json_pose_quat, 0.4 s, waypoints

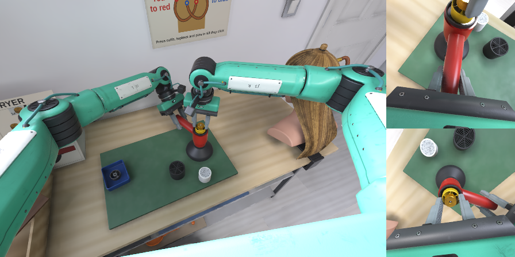R 559 -105 183, -1 1 -100, 38 93 0, 34. L 638 -44 107, -46 -35 -82, -61 79 1, 31. Base. Head -9 49. Camera 134 -13 668, 64 -10 -76, -15 -99 0
{"right": {"position": [0.559, -0.105, 0.183], "rotation": [0.005, -0.191, -0.982, -0.002], "gripper": 0.034}, "left": {"position": [0.638, -0.044, 0.107], "rotation": [0.288, 0.311, -0.901, 0.096], "gripper": 0.031}, "base": [0.000, 0.000, 0.000], "head": [-0.151, 0.859]}

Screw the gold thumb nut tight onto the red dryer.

{"right": {"rotation": [0.003, 0.285, -0.959, -0.004]}, "left": {"position": [0.638, -0.043, 0.108], "rotation": [0.284, 0.308, -0.903, 0.095], "gripper": 0.000}, "base": [0.001, 0.000, 0.000]}
